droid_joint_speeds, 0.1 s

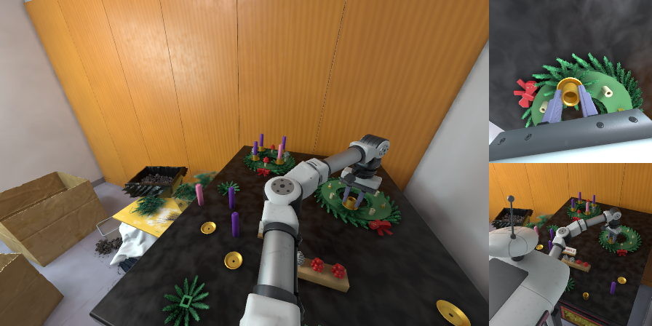R joints -13 100 83 60 84 101 157, 854 -190 62, 0 0 -100, 42 91 0, 30. Torso joints 668. Base. Head 19 28. Camera 256 30 488, 83 29 -47, 33 -94 0

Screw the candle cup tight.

[0.00, 0.00, 0.00, 0.00, 0.00, 0.00, 0.00, 0.63, 0.000, 0.000, 0.000, 0.00, 0.00, 0.00]
